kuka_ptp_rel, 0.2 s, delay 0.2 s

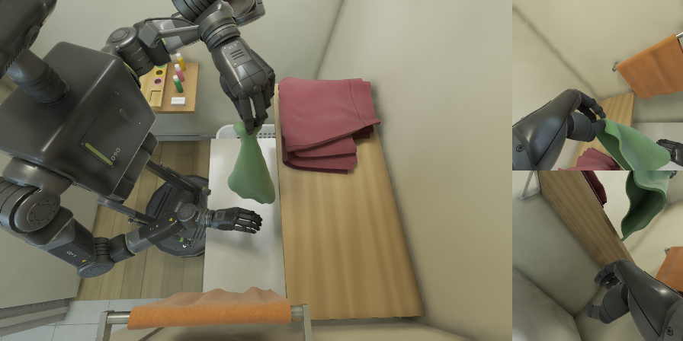R joints 0 18 -44 102 -94 -36 92, 456 -50 168, 89 4 -45, 43 25 87, 45, tips 15 17 124, 21 77 125, 4 77 125, -13 77 122, -28 79 110. L joints 104 39 -55 116 78 -79 43, 410 45 609, 31 -24 -92, -72 57 -40, 0, tips 17 -43 123, 25 -58 126, 5 -46 121, -10 -43 56, -22 -42 51. Torso joints 384. Base. Camera 490 -196 987, -10 38 -92, 95 31 3

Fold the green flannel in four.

R: PTP_REL {A1 0.08, A2 0.31, A3 0.03, A4 -0.21, A5 -0.22, A6 -0.03, A7 0.61}
R: GRIP(44.8)
L: PTP_REL {A1 -1.30, A2 3.54, A3 1.59, A4 3.82, A5 0.67, A6 0.71, A7 0.62}
